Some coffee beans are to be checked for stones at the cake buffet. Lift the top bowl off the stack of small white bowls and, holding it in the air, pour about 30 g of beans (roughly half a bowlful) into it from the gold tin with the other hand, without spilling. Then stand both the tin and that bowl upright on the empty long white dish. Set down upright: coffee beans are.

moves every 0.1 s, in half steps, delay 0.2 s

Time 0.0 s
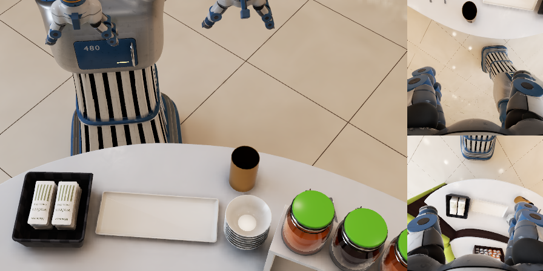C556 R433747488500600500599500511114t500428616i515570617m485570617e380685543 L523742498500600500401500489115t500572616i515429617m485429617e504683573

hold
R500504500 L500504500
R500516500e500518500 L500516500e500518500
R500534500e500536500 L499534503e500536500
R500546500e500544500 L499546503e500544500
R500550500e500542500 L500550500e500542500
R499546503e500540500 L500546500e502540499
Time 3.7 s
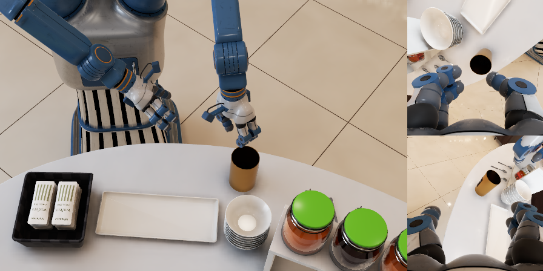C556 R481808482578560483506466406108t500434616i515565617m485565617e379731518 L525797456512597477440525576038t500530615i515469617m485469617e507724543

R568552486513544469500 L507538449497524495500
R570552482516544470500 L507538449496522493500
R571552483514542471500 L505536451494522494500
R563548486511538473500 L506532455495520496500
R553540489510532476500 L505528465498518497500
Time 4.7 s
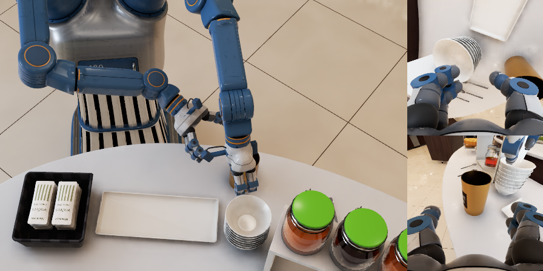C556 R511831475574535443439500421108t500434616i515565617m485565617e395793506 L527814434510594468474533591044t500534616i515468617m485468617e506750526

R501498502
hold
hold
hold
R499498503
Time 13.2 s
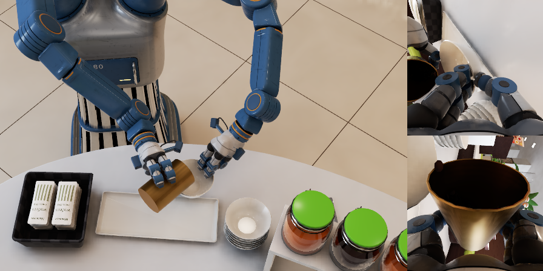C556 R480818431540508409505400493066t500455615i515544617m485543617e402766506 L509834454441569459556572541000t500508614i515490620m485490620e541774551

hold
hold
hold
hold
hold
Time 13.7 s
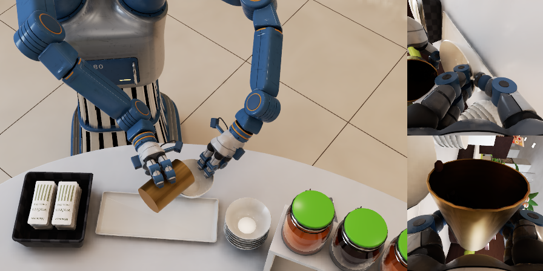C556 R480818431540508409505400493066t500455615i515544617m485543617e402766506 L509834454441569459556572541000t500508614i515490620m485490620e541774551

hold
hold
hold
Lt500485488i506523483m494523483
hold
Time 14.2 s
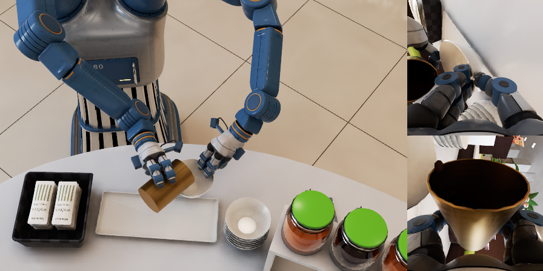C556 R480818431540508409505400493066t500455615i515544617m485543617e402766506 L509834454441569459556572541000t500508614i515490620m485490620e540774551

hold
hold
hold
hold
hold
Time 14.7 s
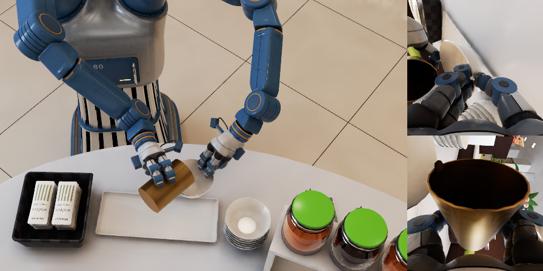C556 R480818431540508409505400493066t500455615i515544617m485543617e402766506 L509834454441569459556572541000t500508614i515490620m485490620e540774551

hold
hold
hold
hold
hold
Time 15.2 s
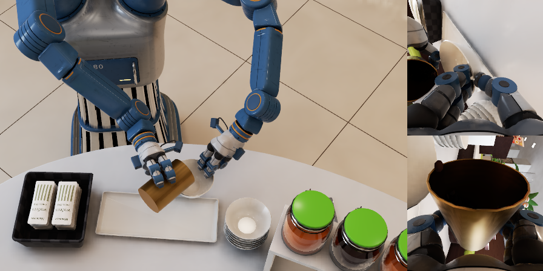C556 R480818431540508409505400493066t500455615i515544617m485543617e402766506 L509834454441569459556572541000t500508614i515490620m485490620e540774551

hold
Lt500486489i507523482
hold
hold
hold
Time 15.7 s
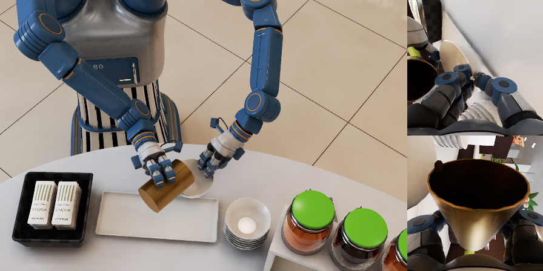C556 R480818431540508409505400493066t500455615i515544617m485543617e402766506 L509834454441569459556572541000t500508614i515490620m485490620e540774551

hold
hold
hold
hold
hold
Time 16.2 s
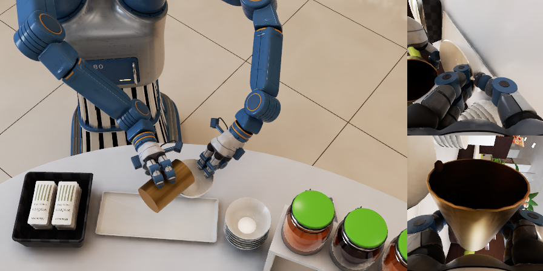C556 R480818431540508409505400493066t500455615i515544617m485543617e402766506 L509834454441569459556572541000t500508614i515490620m485490620e540774551

Lt500486490m493523482
hold
hold
hold
hold
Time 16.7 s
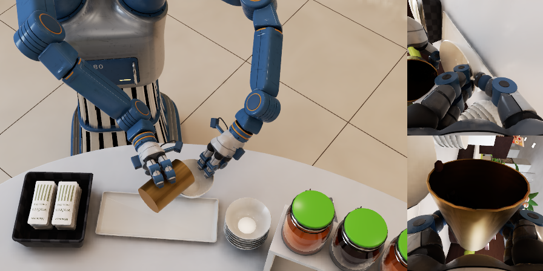C556 R480818431540508409505400493066t500455615i515544617m485543617e402766506 L509834454441569459556572541000t500509614i515490620m485490620e540774551

hold
hold
hold
hold
hold
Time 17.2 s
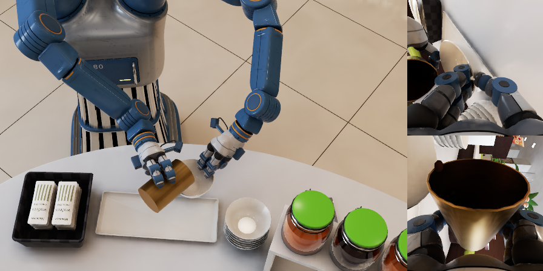C556 R480818431540508409505400493066t500455615i515544617m485543617e402766506 L509834454441569459556572541000t500509614i515490620m485490620e540774551

hold
hold
Li508523482
hold
hold
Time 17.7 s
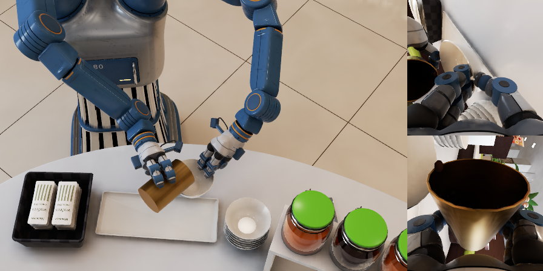C556 R480818431540508409505400493066t500455615i515544617m485543617e402766506 L509834454441569459556572541000t500509614i515490620m485490620e540774551

hold
hold
hold
hold
hold
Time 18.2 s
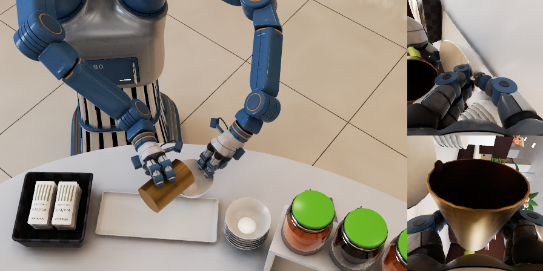C556 R480818431540508409505400493066t500455615i515544617m485543617e402766506 L509834454441569459556572541000t500509614i515490620m485490620e540774551

hold
hold
Lm493524481
hold
hold
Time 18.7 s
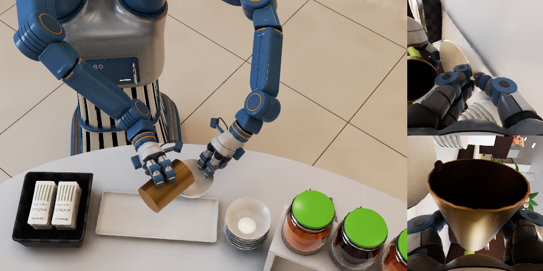C556 R480818431540508409505400493066t500455615i515544617m485543617e402766506 L509834454441569459556572541000t500509614i515490620m485490620e540774551

hold
hold
hold
R502494503494500506500
R504492507489500512500
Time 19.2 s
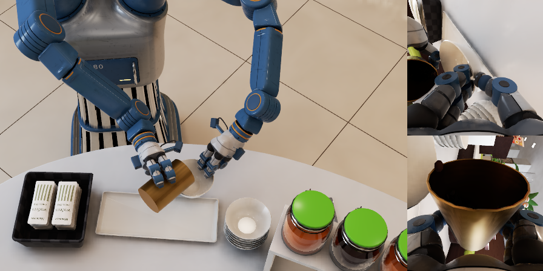C556 R480818431540508409505400493066t500455615i515544617m485543617e402766506 L509834454441569459556572541000t500509614i515490620m485490620e540774551

R506490508486500515500 Lt500487491i509524481
R506490508486500515500
R506492508486500515500
R507492507487500513500
R507492507488500511500
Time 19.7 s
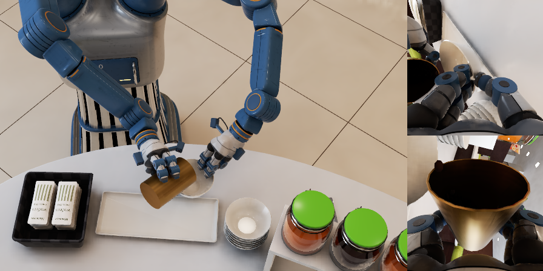C556 R481816432540503408516401504066t500455615i515544617m485543617e405765507 L509834454441569459556572541000t500509614i515490620m485490620e541774551

R506494508490500509500
R504496507491500508500
R503496505493500507500
R502494503494500506500
R502494503494500506500
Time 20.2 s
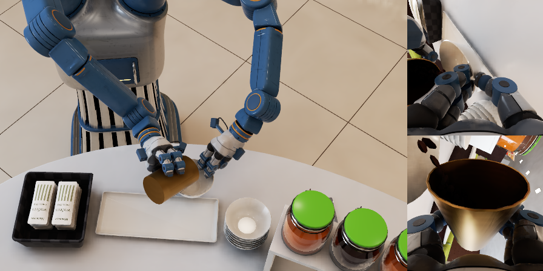C556 R483815434540498408526404514066t500455615i515544617m485543617e409765508 L509834454441569459556572541000t500509614i515490620m485490620e541774551

R503494505494500506500
R503494505493500507500
R502494503493500507500
R502496503494500506500
R503496505493500504500
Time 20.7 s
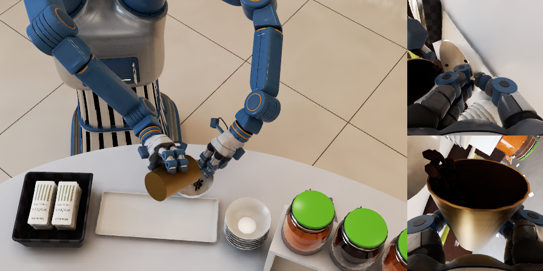C556 R484814435540495409532407519066t500455615i515544617m485543617e410764509 L509834454441569459556572541000t500509614i515490620m485490620e541774551

R503496505492500506500
R503494505493500507500
R503494505494500506500 Lm492524480
R499498503500500500500
R497502499504500495500
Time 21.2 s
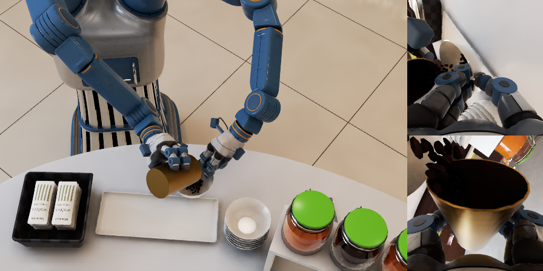C556 R485813436541492409538411525066t500455615i515544617m485543617e412764510 L509834454441569459556572541000t500509614i515490620m485490620e541774551

R495502496506500494500
R495502496507500493500
R496502498507500493500
R496502498507500493500
R495504496510500491500
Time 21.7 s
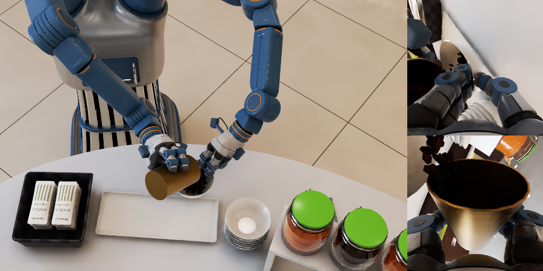C556 R484814435540494409533408521066t500455615i515544617m485543617e411764509 L509834454441569459556572541000t500509614i515490620m485490619e540774551

R492506496513500487500e484504494
R492506496511500488500e484506494
R496504498509500492500e489506495
R497502499506500494500
hold
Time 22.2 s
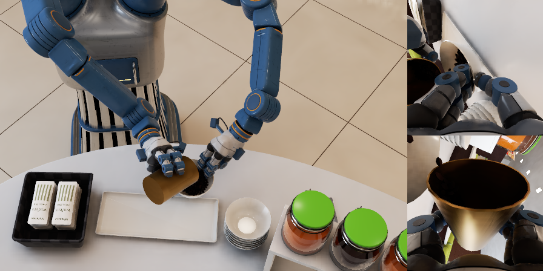C556 R483815433540499408524404512066t500455615i515544617m485543617e408765508 L509834454441569459556572541000t500509614i515490620m485490619e540774551

hold
hold
Lt500488492i509524480m492525480
hold
hold
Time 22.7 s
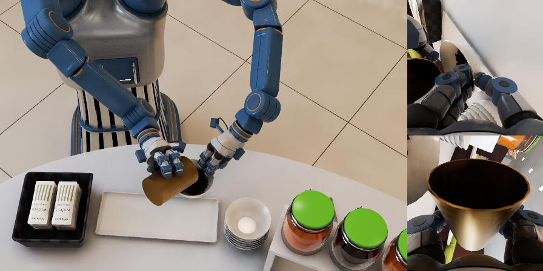C556 R482816433540500408522403510066t500455615i515544617m485543617e407766508 L509834454441569459556572541000t500509614i515490620m485490619e540774551

hold
hold
hold
R499500498505500497500
R495502496509500492500
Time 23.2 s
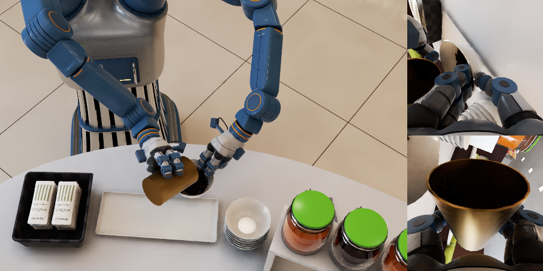C556 R482816433540500408522403510066t500455615i515544617m485543617e407766508 L509834454441569459556572541000t500509614i515490619m485490620e540774551

R489502491514500485500
R485504488520500479500
R484506487523502477500
R484508487522502475500
R483506490521502474500
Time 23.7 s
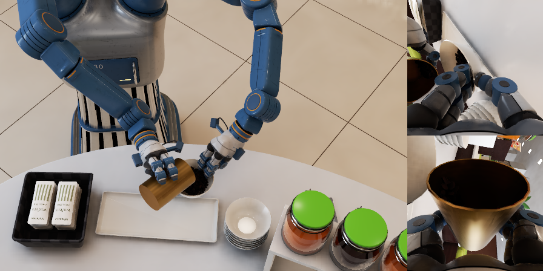C556 R480817431540507409509400497066t500455615i515544617m485543617e404766507 L509834454441569459556572541000t500509614i515490619m485490620e540774551

R481506493521502474500
R482506495521504474500
R483506497520506472500
R484508498520506472500
R483508497520504472500 L500498500
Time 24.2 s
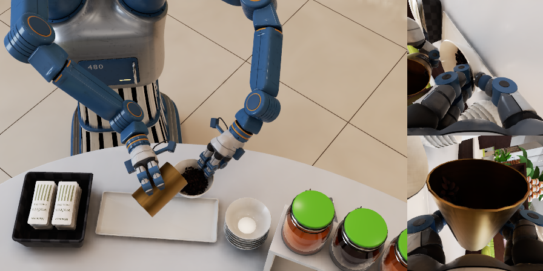C556 R475819428540515410483404476066t500455615i515544617m485543617e396767505 L509834454441569459556572541000t500509614i515490619m485490620e540774551

R482506495520504472500 L499498498
R483506497520504472500 L499500496500498500500
R483506497521506474500 L499502488500494500500
R482508498521506474500 L499504481499492498500
R484510498520504472500e469524497 L498504475501488497500
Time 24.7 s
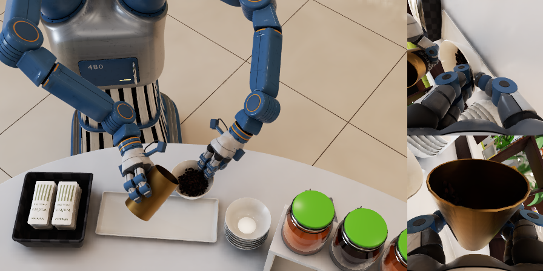C556 R471822427541522411457419460066t500455615i515544617m485543617e389770504 L509835453441569458555572542000t500509614i515490619m485490620e540774550

R488512501520504472500 L496506469502486499500
R491514504520506472500 L499506467501486497500
R493516507520506472500 L499508469501486497500
R493520507520504472500 L498508472499486498500
R494520509520504472500 L498510475499488498500
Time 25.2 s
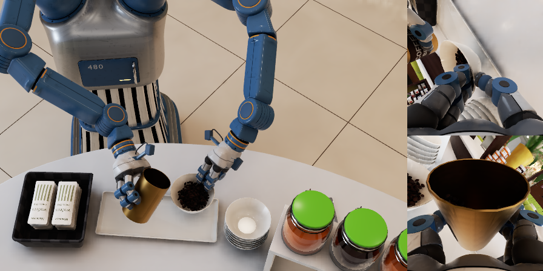C556 R467825427543528414436443449066t500455615i515544617m485543617e381776504 L509837445448571453551570549000t500509614i515490619m485490620e536775545

R494518509520506472500 L499512481500492500500
R494520509520504472500 L499516488500494500500
R496518508520504472500 L499516491
R494518506521504474500 L499512491499496498500
R493520507519504475500 L501510494t500489493i510525480m491525479
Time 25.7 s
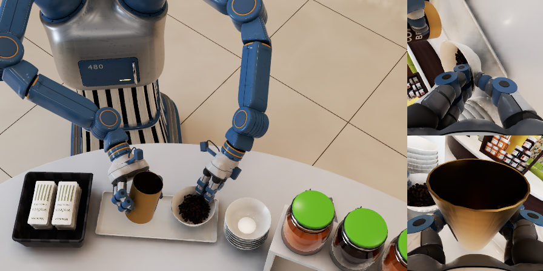C556 R465831429547532418421473444066t500455615i515544617m485543617e375783504 L508841439453572449548570554000t500509614i515490619m485490620e533776541

R496524508516504477500 L501508497500498500500
R496530505510504483500 L500506500
R497534502508502490500 L498504501
R499530503 L499504503
R499524503e502528506 L499502503
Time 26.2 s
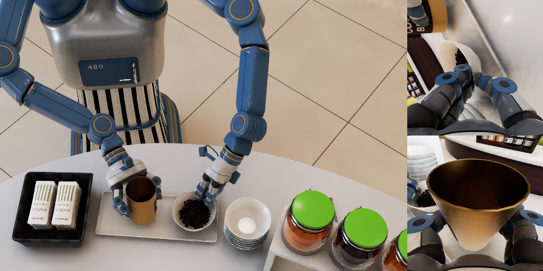C556 R464839430551535421416499445066t500455615i515544617m485543617e371793506 L508844438455572448547569555000t500509614i515490620m485490619e531778539

R499516503 L498502501
R498508501 L500502500
L500502500
R500500500
hold
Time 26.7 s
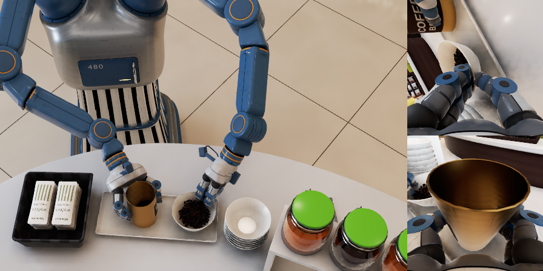C556 R464844431551535421416500445066t500455615i515544617m485543617e372799507 L508845438454572448547569555000t500509614i515491620m485490619e531779539

hold
L500498500
hold
hold
hold
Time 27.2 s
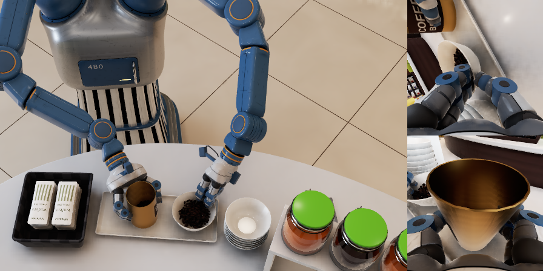C556 R464844431551535421416500445066t500455615i515544617m485543617e372799507 L508845438454572448547569555000t500509615i515491620m485490619e531779539

Rt500522495i500480496m500480496 L500500500t500490494i506523482m495524481
Rt500510499i500491499m500491499 Lt500496498i504510494m498510494
Rt500499500i500500501m500500501 L498502501t500501500i500500499m500500499
Rt500499500i500501500m500501500 Li500496499m500497498
Rt500499500i500502500m500502500 Lt500502500i500498497m499496499
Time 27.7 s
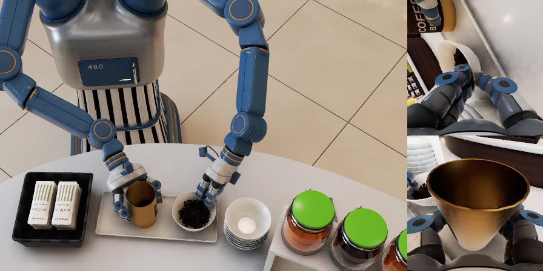C556 R464844431551535421416500445067t500454616i515544617m485543618e372799507 L508845438454572448547569555000t500509615i515490620m485490620e531779539

Rt500499500i500502500 Lt500503500i501496498m499497497
Rt500496500i500504500m500505500 Lt500506500i501496498m499496498
Rt500490500i500510500m500511500 Lt500514501i501487500m499488500
Rt500485500i500514500m500515500 Lt500518501i501485499m499482499
Ri500512499 Lt500516501m500486500
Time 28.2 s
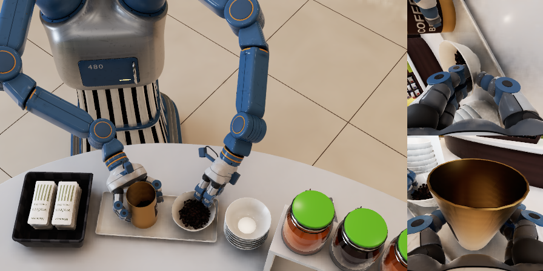C556 R464844431551535421416500445074t500451616i515548618m485547618e372799507 L508845438454572448547569555006t500513614i515485618m485485617e531779539

Ri500508499m500508499 Li500492500m500492500
Rt500497500
Lt500502500
hold
hold
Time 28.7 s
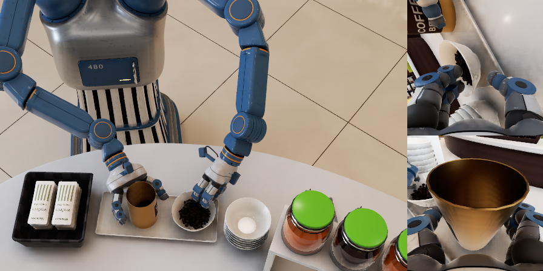C556 R464844431551535421416500445101t500437616i515561617m485561618e372799507 L508845438454572448547569555037t500531616i515471617m485471617e531779539

hold
hold
hold
R499498503
R496496508 L503496505
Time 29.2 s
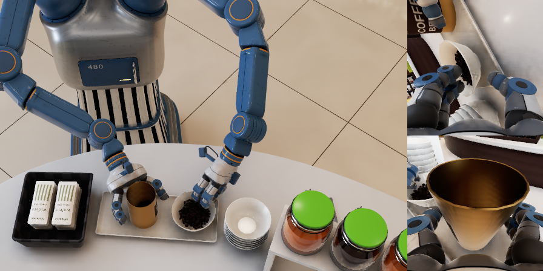C556 R464844431551535421416500445102t500437616i515561617m485562617e372799507 L508845438454572448547569555038t500531616i515471617m485471617e531779539

R490494514 L506490508
R482488527 L512478514
R473482538 L517466522
R469470547 L522454529
R467460554 L527442533
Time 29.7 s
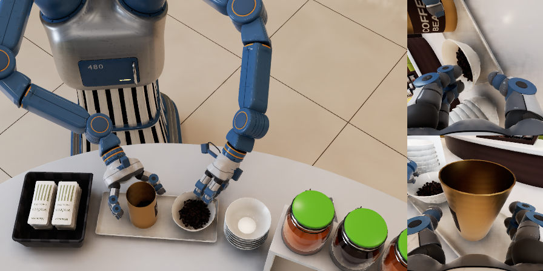C556 R461842435551535421416500445102t500437616i515561617m485562617e368798508 L510842440455572448547569555038t500531616i515471617m485471617e533777541

R465450555 L528434534
R464444553 L527432533
R470452545 L521446524
R481466530e472482509 L514464517
R492482513e485494506 L508482509
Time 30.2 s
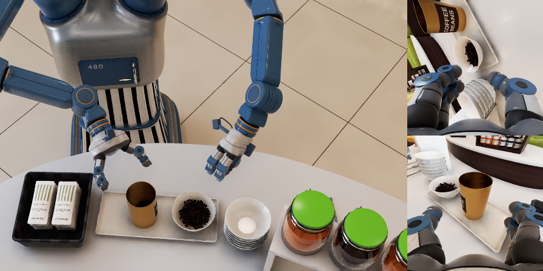C556 R452830450551535421416500445102t500437616i515561617m485562617e353788510 L517825449455572447547569554038t500531616i515471617m485471617e539764551

R498494504e494496502 L502494503
hold
hold
hold
hold
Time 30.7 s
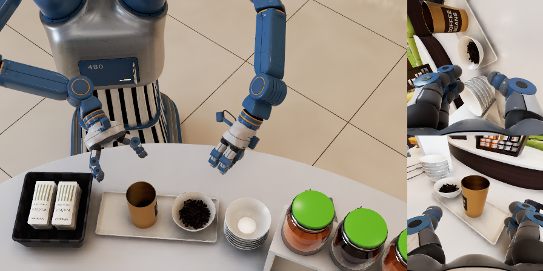C556 R450826453551535421416500445102t500437616i515561617m485562617e349786511 L519822450454572448547569555038t500531616i515471617m485471617e540761553

hold
hold
hold
hold
hold
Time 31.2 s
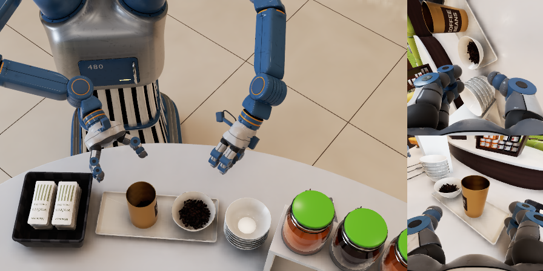C556 R450826453551535421416500445102t500437616i515561617m485562617e350786511 L519822450454572448547569555038t500531616i515471617m485471617e540761553

hold
hold
hold
hold
hold
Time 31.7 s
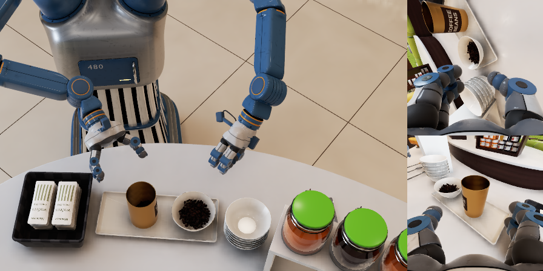C556 R450826453551535421416500445102t500437616i515561617m485562617e350786511 L519822450454572448547569555038t500531616i515471617m485471617e540761553

hold
hold
hold
hold
hold
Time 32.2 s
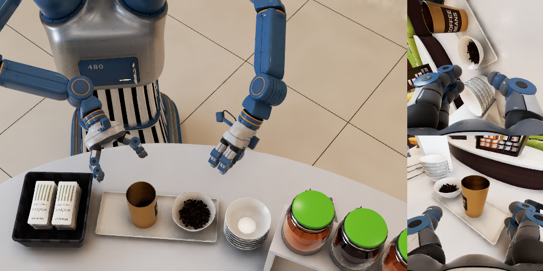C556 R450826453551535421416500445102t500437616i515561617m485562617e350786511 L519822450454572448547569555038t500531616i515471617m485471617e540761553

done
